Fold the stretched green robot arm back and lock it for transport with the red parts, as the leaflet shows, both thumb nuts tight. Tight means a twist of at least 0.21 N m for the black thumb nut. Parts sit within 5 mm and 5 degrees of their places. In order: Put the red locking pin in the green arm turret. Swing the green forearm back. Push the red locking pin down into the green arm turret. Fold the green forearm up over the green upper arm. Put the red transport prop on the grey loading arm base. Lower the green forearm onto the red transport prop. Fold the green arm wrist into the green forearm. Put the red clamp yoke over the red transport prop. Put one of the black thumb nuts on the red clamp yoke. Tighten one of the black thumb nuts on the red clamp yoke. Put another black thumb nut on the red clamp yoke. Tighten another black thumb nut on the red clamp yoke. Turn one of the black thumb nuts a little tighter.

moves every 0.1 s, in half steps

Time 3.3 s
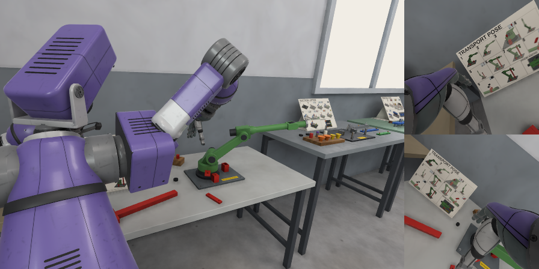C517 R496574476500600500446500584096t515488623i521606624m504606625r487607622e515496390 L380592446500600500554500416096t515512623i521394624m504394625r487393622e334571388

hold
R499500502
R493500505502500501500
R482502513504500505500
R471502521510498507500
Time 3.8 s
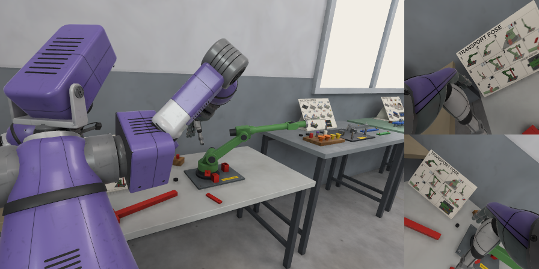C517 R494574477499600501446498584096t515488623i521606624m504606625r487607622e515496390 L380592446500600500554500416096t515512623i521394624m504394625r487393622e334571388

R459502530512498511500e506510519
R451502537516500513500e505510525
R442504542519502515500e507514529
R436504545520504517500e513520532
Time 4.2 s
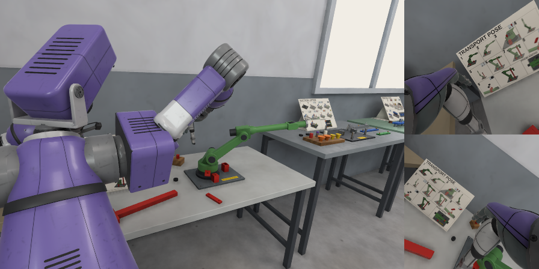C517 R484575485490599512447484583096t515488623i521606624m504606625r487607622e516498395 L380592446500600500554500416096t515512623i521394624m504394625r487393622e334570388

R432502548519506519500e514524537
R431502550519510519500e515530540
R435504547519516519500
R439506543518522518500e516538542
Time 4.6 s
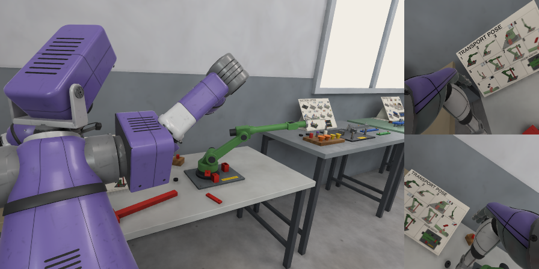C517 R469575495479594526456467583096t515488623i521606624m504606625r487607622e518504404 L380592446500600500554500416096t515512623i521394624m504394625r487393622e334571388

R445510539514526516500
R457518530507528513500e517548545
R465526520503532508500e517554545
R475536509495536504500e515558544
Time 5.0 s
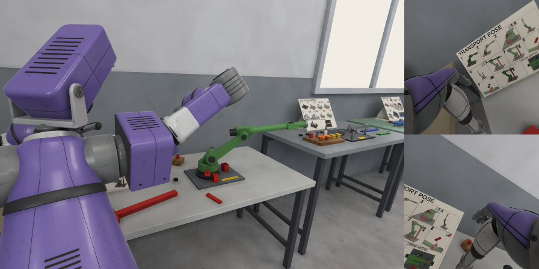C517 R460578503477590537477458588096t515488623i521606624m504606625r487607622e521513413 L380592446500600500554500416096t515512623i521394624m504394625r487393622e334570388

R483548493488534498500e512564545
R487556477479532493500e513568543
R488560458469526486500e512576542
R485560442463516480500e506590544
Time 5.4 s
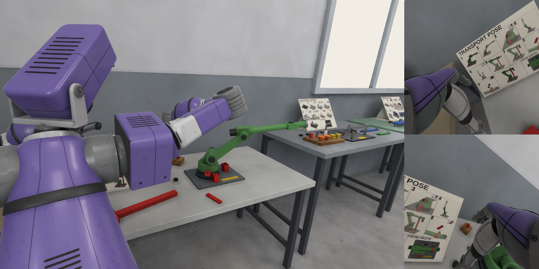C517 R457590498489596527497473596096t515488623i521606624m504606625r487607622e524527422 L380592446500600500554500416096t515512623i521394624m504394625r487393622e334570388

R478550439462500478500e506598539
R473530448466484482500e500606534
R477510466473474490500e503606520
R488496485483472498500e504604509
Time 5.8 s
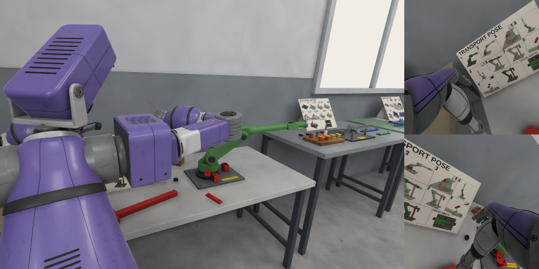C517 R452597486499600503487497599096t515488623i521606624m504606625r487607622e525549429 L380592446500600500554500416096t515512623i521394624m504394625r487393622e334571388

R503488499492472503500e503600495
R520488506495474504500e504594484
R535490507497478505500e503584477
R549494506497482505500e505580469
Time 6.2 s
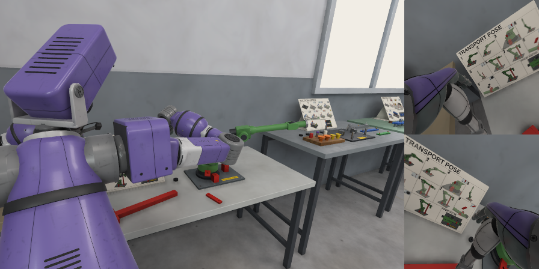C517 R455594486496600498469501595096t515488623i521606624m504606625r487607622e526569426 L380592446500600500554500416096t515512623i521394624m504394625r487393622e334571388

R563500501500484504500e505576460
R573506498500486504500e503568456
R578510494500490504500e503562452
R581514488499492502500e503552452
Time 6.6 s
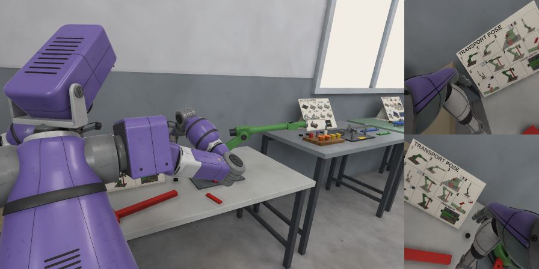C517 R470595486492600497460500592096t515488623i521606624m504606625r487607622e527584417 L380592446500600500554500416096t515512623i521394624m504394625r487393622e334570388

R578516485500494500500e502544454
R577516482500496500500e502538454
R571516481500498500500e502532458
R565516480500498500500e503526461
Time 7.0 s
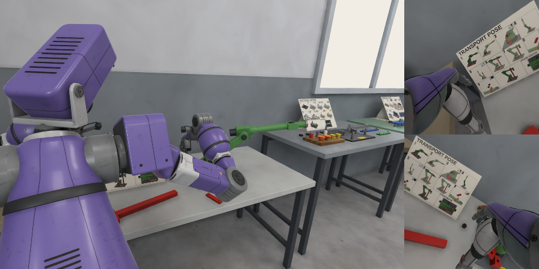C517 R485598482491600497457499590096t515488623i521606624m504606625r487607622e527592407 L380592446500600500554500416096t515512623i521394624m504394625r487393622e334571388

R556514480
R543510482
R532510487501500498500
R520506492
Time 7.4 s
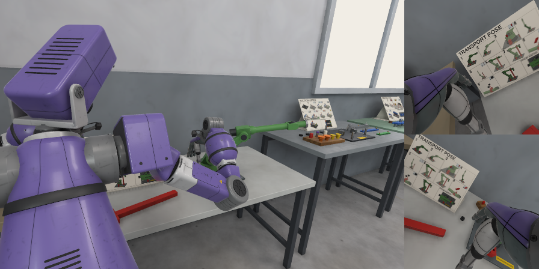C517 R495601478491600498456498590096t515488623i521606624m504606625r487607622e527596401 L380592446500600500554500416096t515512623i521394624m504394625r487393622e334571388

R509502496
hold
hold
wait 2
Li501500500r500511501
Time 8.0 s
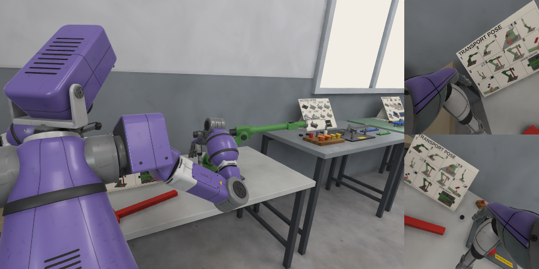C517 R496601478492600498456498590096t515488623i521606624m504606625r487607622e527597400 L380592446500600500554500416096t515512623i521394624m504394625r487393622e334571388

Li502500500m501500500r500542494
Li502500500m502500500r502563467
Lr503551448
Lr503524456
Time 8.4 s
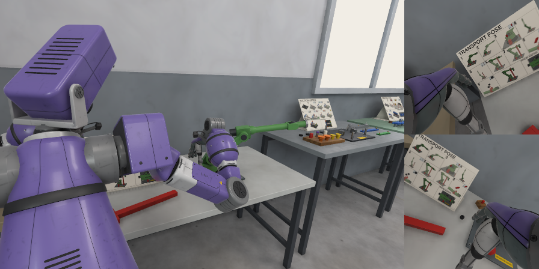C517 R496601478492600498456498590096t515488623i521606624m504606625r487607622e527597400 L380592446500600500554500416096t515512623i523394624m506394625r489457591e334571388

hold
Lr500500492
Lr500499496
hold
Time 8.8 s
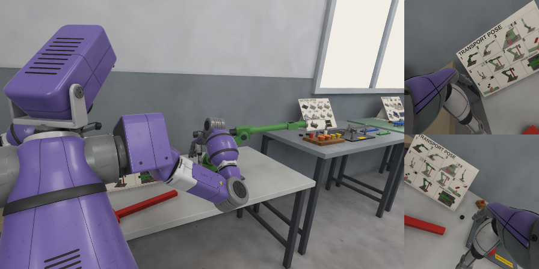C517 R496601478492600498456498590096t515488623i521606624m504606625r487607622e527597400 L380592446500600500554500416096t515512623i523394624m506394625r490460567e334571388

Ri501500500r500489501
Ri502500500m501500500r500458494 Lr500500499
Ri502500500m502500500r502437467
Rr503449448
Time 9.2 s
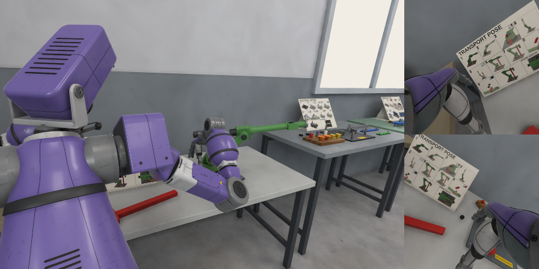C517 R496601478492600498456498590096t515488623i523605624m505606625r488563614e527597400 L380592446500600500554500416096t515512623i523394624m506394625r490460566e334571388

Rr502478457
Rr501496479
Rr500499493
Ri501498501r500500495
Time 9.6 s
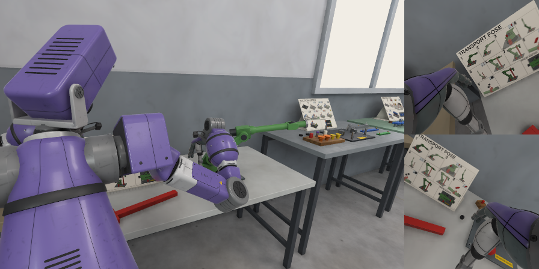C517 R496601478492600498456498590096t515488623i523606624m506606625r490540570e527597400 L380592446500600500554500416096t515512623i523394624m506394625r490460566e334571388

R475510500503496499500t500506501i501491501m500494500 L493502501503504495500e486496488
R438524501509492496500t500511501i500486501m500488500 L484504501508512489500e460494465
R410534503513488493500t500511501i500488500m500488500 L476506499514518482500e448504448
R402536502514486494500t500512500i500490500m500488500 L474506498515520481500
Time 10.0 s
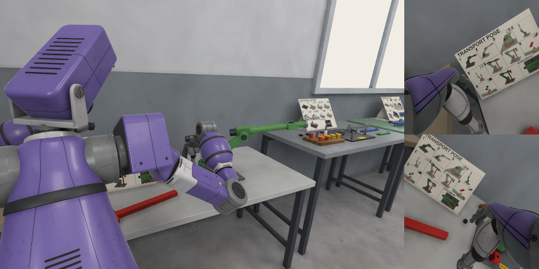C517 R485605478495600502452495587081t515498624i524592626m506596625r490540566e526598400 L378592447507600505548501412096t515512623i523394624m506394625r490460566e327570382

R402536502516486495500t500513500i500489500m500488500 L473506499513520480500
R403536503516488495500t500513500i500488500m500488500 L475506500513518480500
R402536502514486494500t500513500i500489500m500488500 L473506499515518481500e474542439
R402536502514486494500t500505500i500499500m500498500 L473508499515518481500
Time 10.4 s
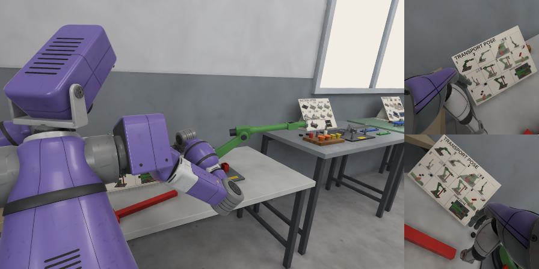C517 R465613479499599512443489582052t515513624i524578626m506581625r490540566e523600403 L373593447522597512535504407096t515512623i523394624m506394625r490460566e319577370

R402538502516486495500t501518498i499492499m500492498r500500498 L473508499515520481500
R402538502516486495500t500501500i500498500m500496500r500500499 L473508499515520481500
R401536504516486495500t500501500r501500500 L469508495512518481500
R401536504514488494500t500510498i500494499m500494499r500500499e449532541 L461510488507516483500
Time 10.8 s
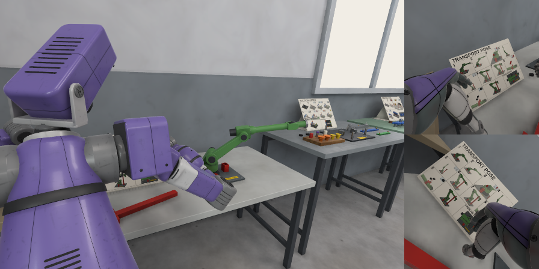C517 R445621481502597523435484574040t515520624i524575625m506576625r490540565e518602411 L368595447537591517523509403096t515512623i523394624m506394625r490460566e315583357

R402538502514488494500t500499500i500501500m501499500r500500501e437542534 L453512478503516486500
R403536503514486494500i500501500e431546527 L444512468500516487500
R427526502514488496500m500503501e446534517 L454508471498512490500
R463512501i500501500
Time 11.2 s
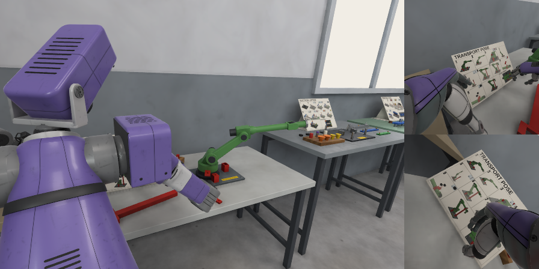C517 R426628482504594533428480566039t515520624i524574625m507574625r490540566e505610417 L358597441547587514513508401096t515512623i523394624m506394625r490460566e311583345

hold
L502502501
hold
hold
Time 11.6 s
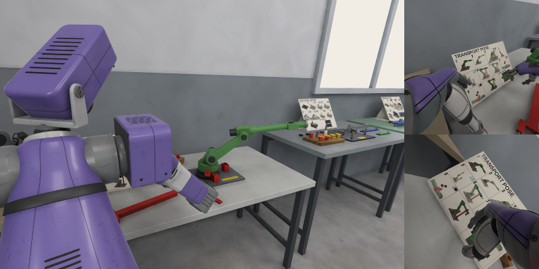C517 R425628482503594534427479566041t515519624i524575625m506575625r490540566e505610417 L357597441547587513513508401096t515512623i523394624m506394625r490460566e311583345

hold
hold
L500502500
hold
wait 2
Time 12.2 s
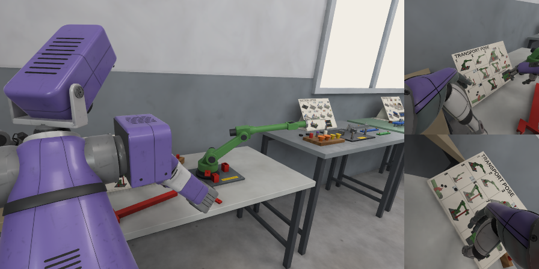C517 R425628482503594534427479566041t515519624i524575625m506575625r490540566e505610417 L357597441547587513513508401096t515512623i523394624m506394625r490460566e311583345

R500496500 L500494500
R500484500e500484500 L500482500e506496501
R500468500e500470500 L500466500e512488504
R501454503e500460500 L500454500502500501500e513478505
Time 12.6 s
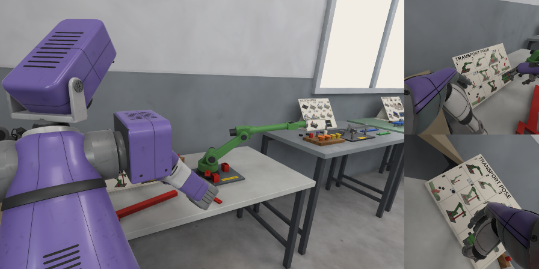C517 R425623482503594534428479566041t515519624i524575625m506575625r490540566e505607418 L357592441547587513513508401096t515512623i523394624m506394625r490460566e312582345

R500446500500500500500e498456504 L500446500e511470506
R499444502e498454504 L500444500e511464506
R500448500e499454502 L500448500e510462503
R500452500e501456498 L500454500e509462500
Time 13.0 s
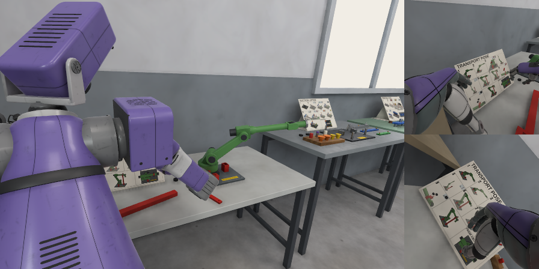C517 R425612482503594534428479566041t515519624i524575625m506575625r490540566e504598418 L357581441547587514513509401096t515512623i523394624m506394625r490460566e314575346

R500458500500500500500e499456497 L500458500e509462500
R499456502e499454497 L500454500e509460500
R500456500e500454496 L500454500e512460499
R498454499e500454496 L500456500e512460499
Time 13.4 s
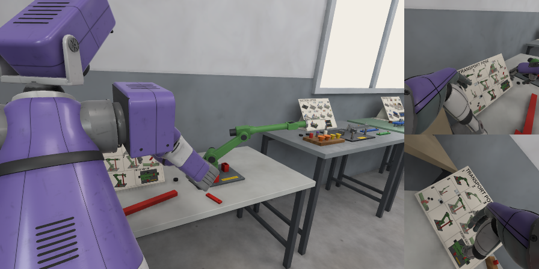C517 R425602482503594534428478565041t515519624i524575625m506575625r490540566e504588418 L357571441547587514513509401096t515512623i523394624m506394625r490460566e317567346

R500458500e499454493 L500460500e513462498
R501466498e501456489 L500468500e516464495
R501484498e500464487 L500484500e517476493
R501498498498500499500 L500496500498500499500e514492496
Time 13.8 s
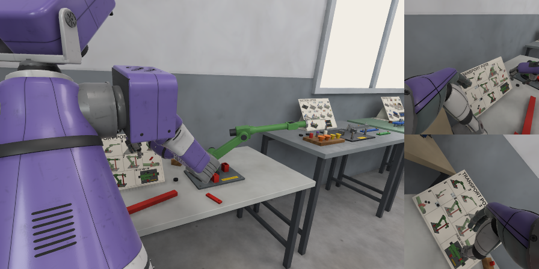C517 R425597482503594534428479566041t515519624i524575625m506575625r490540566e504580416 L357566441547587513513508401096t515512623i523394624m506394625r490460566e320560345

L500504500
hold
hold
hold
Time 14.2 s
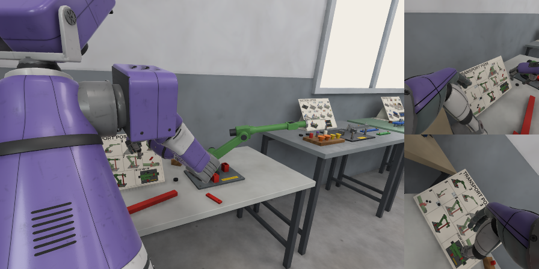C517 R425597482503594533427479566041t515519624i524575625m506575625r490540566e504579416 L357566441547587513513507401096t515512623i523394624m506394625r490460566e321560345

R500498500
B501498500
B502495500
B503490500
B504486500
